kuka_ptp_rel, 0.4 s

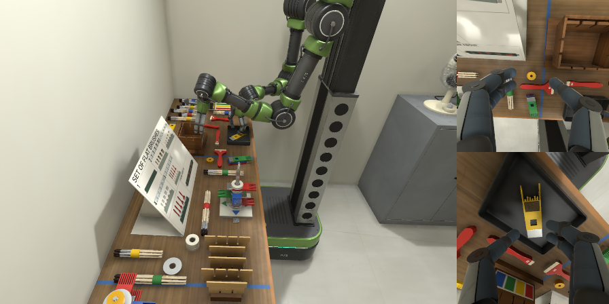R joints -46 -9 106 -40 -96 -93, 354 -37 67, 0 0 -100, -70 71 0, 42, tips 0 -30 145, 12 29 146, -12 29 147. L joints 4 9 108 41 -108 96, 532 188 198, 16 4 -99, -5 -100 -4, 53, tips 0 35 145, 12 -34 147, -12 -35 146. Torso joints 723. Base. Camera 406 1222 808, -1 -81 -59, -100 -2 4

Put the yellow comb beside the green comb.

R: PTP_REL {A1 14.18, A2 4.20, A3 -2.39, A4 5.83, A5 10.12, A6 -8.58}
R: GRIP(41.9)
L: PTP_REL {A1 0.00, A2 0.04, A3 -0.08, A4 0.00, A5 0.02, A6 -0.02}
L: GRIP(53.1)
